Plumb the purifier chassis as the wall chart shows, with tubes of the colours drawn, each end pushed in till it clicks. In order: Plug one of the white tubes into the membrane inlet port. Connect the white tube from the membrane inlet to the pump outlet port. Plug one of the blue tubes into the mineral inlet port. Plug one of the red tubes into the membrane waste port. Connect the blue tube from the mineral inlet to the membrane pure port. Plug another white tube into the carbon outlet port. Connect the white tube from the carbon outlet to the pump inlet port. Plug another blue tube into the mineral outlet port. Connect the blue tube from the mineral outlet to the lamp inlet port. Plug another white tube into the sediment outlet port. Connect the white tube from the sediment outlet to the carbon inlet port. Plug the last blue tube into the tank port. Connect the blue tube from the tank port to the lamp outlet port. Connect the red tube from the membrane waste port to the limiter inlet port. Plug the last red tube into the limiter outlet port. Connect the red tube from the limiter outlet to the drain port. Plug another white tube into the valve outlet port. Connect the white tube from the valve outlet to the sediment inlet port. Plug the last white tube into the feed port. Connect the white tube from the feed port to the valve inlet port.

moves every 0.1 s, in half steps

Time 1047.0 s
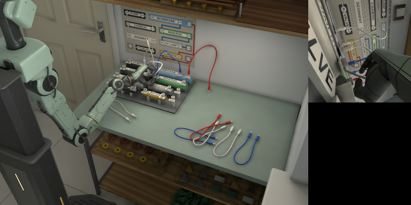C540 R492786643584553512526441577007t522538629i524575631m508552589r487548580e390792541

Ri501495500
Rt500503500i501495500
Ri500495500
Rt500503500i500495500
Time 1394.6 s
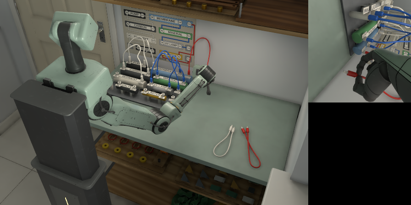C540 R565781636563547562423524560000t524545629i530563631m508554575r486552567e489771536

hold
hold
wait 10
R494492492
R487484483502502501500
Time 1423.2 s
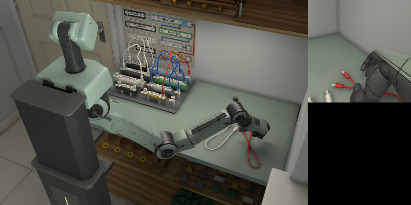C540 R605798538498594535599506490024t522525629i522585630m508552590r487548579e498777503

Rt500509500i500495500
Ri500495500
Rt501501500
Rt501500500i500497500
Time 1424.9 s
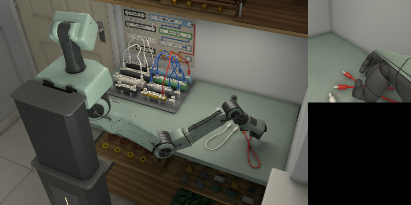C540 R605800541503594534597505477011t523535629i524578630m508552590r487549579e495779506

hold
R500500500
hold
hold
R504510506t500503500i500497500
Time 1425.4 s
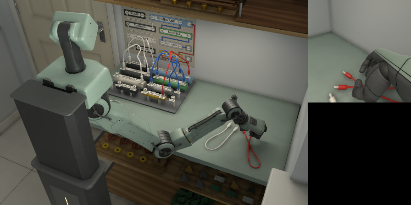C540 R605801541503594534597505477011t523535629i524578630m508552590r487549579e495779506

R511524512t500505499i500496499m500500499r500500499
R513534517t500501500i500499500m500501500r500500501
R512538515500498500500t500500499i500498499r500500501
R506536508t500506497i501493497m500500497r500500498
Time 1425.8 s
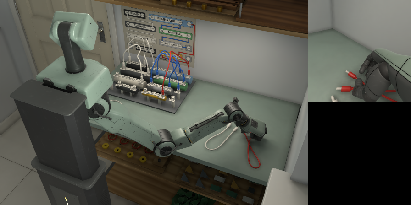C540 R608808544502594534597506478007t523538628i524575630m508553589r487549580e495778507

R501528503t500501500i500499500m500499500r500499500
R499516502t500502500i500498500m500500499r500500499
Rt499497502i499503502m500500502r500500501
Rt500498501
hold
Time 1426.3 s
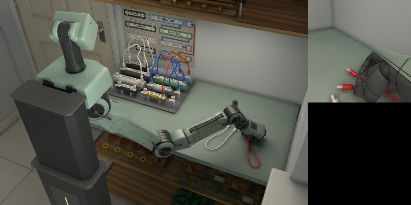C540 R608811544502594534597505478006t522539628i524574630m508552590r487548579e495779507

R500500500t500502500i500499500
R500508500t500506500i501495500
R500516500
R500516500i500495500
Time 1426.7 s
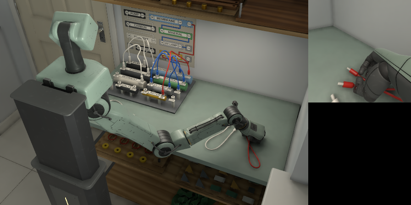C540 R608813544503594534597505478000t523543628i525569630m508552590r487548579e494779507

R500510500t500502500i500495500
Rt499502500
Rt499503500i500496500
Rt500499500i501495500
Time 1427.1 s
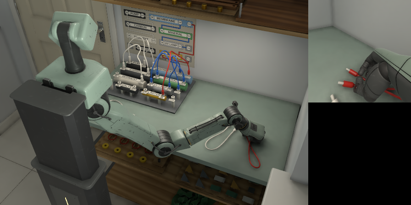C540 R608813544503594534597505478000t523544629i525566631m508552590r487548579e494779507

hold
Ri501495499
Rt499500500i500495499
R497502501t500510496i501492495m500500498r500500499
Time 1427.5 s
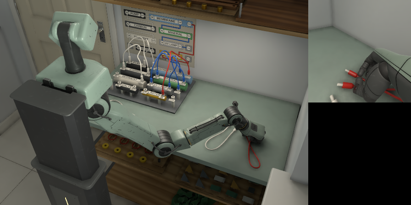C540 R608813544503594534597505478000t523542629i525563631m508552590r487548579e495779507

R497494501t501519490i503485489m500500496r500500496
R497482501t503526485i505479484
R500470500t502521488i504482488m500500496r500500496
R500462500t501516492i502486492m500500496r500500497
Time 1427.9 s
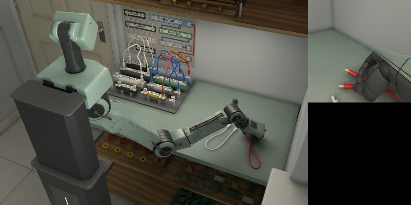C540 R608808544503594534597505478000t523545628i526562629m508552584r487548575e495778507

R500460500t501512494i502490495m500500496r500500497
R501476498t501511494m500500496r500501497
Rt501512494m500500496r500501497
Rm500500496r500501497
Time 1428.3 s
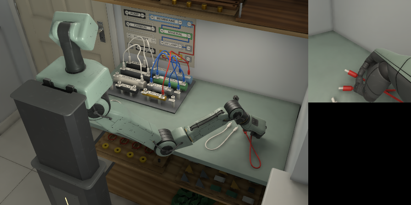C540 R608804544503594534597505478000t523545629i525562630m508552579r487549571e496777507

Rm500500497r500501497
Rm500501498
Rm500501498r500501498
R499498502m500501499r500502499
hold
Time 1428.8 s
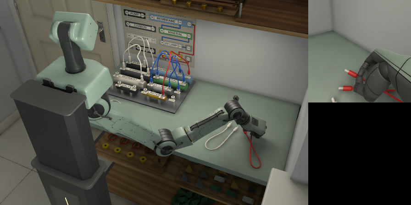C540 R608804544503594534597505478000t523545629i525562630m508554576r486551567e496777508

R499498504
hold
hold
hold
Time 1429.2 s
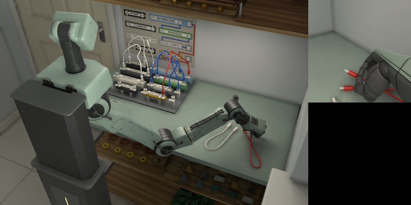C540 R608804544503594534597505478000t523545629i525562630m508554576r486552567e496777508

R501486498497494497500
R501472498494488494500
R501460498492484491500
R501456498491480489500
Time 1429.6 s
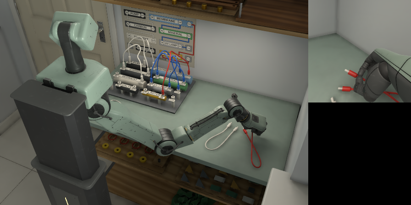C540 R608799544504595531599500485000t523545629i525562630m508554576r486552567e497777508

R503450499487478487500
R503444497486474485500
R503440499486472485500
R501440498486470485500t501514493i503488493
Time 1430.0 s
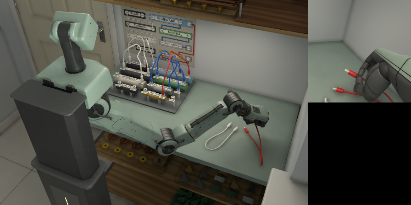C540 R609787543510597522599489505000t523545629i525562630m508554576r486552567e499775507

R501440498484470484500t500512494i502489494
R501440498485470482500
R500442500485470482500
R500444500484470484500t501514492i502488492
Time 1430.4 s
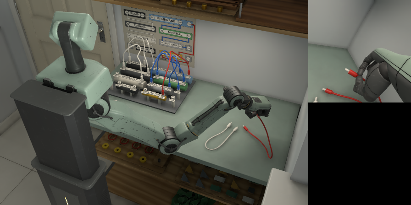C540 R609774543519597514593478530000t523545629i527562631m508554576r486552567e502773506

R500446500484470484500
R500446500484472484500t501513493i502489493
R498448499484472484500t501514492i503488492
R497448501484470484500t501513493i503489493
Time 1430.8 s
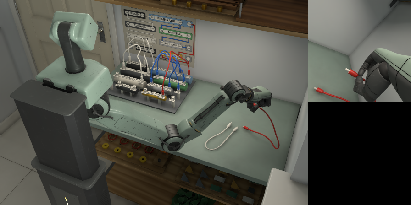C540 R610762542529595507580472552000t523545629i525562631m508554576r486552567e505769506

R497450501482470483500t501514492i503488492
R497450503482472483500t501516491i503486491
R494450504485472482500
R493452502483472482500t500513493i502489493m500501499
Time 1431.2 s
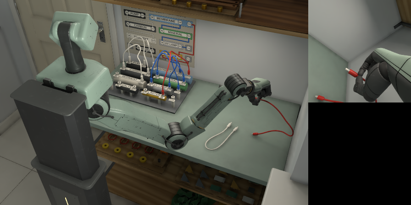C540 R609751543541591502562470572000t523545629i525562631m508554576r486552567e509765505

R493452502482472483500
R492452504482472483500
R490452505481474483500t501515492i501487492
R487452506481476481500t501517490i501485490m500499501
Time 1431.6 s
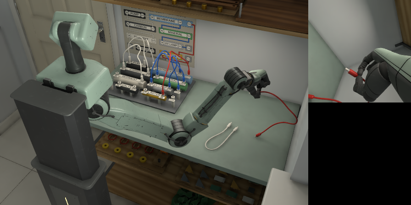C540 R608740543553585499542475587000t524545629i527562631m508555575r486552567e513761505

R484450509481476481500
R482450511479476480500t500513493i502489493m500500499r500500499
R474448514477478480500m500501499
R466446518476484477500
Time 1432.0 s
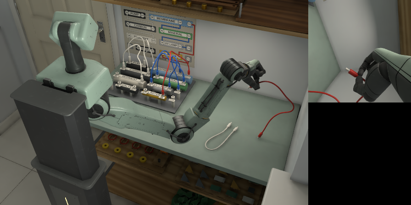C540 R604728545566575497522485596000t524545629i526562631m508554575r487552567e515757507

R452446524477492475500i501488492m500500501
R439448530477500475500t501516491i502485490r500500501
R426456536479510476500t501518489i502483488
R419466538482518477500t502521488i503481487
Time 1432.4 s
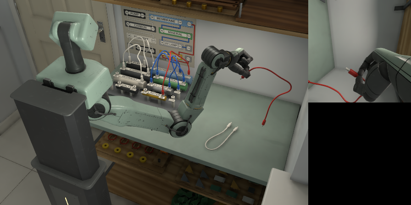C540 R592716551579560486519497598000t524545629i526562631m508554576r486552567e512758518

R419476538486522478500t502523486i504480485
R420484536489524482500t503525484i505478483
R418492535493524485500
R414498534494524485500
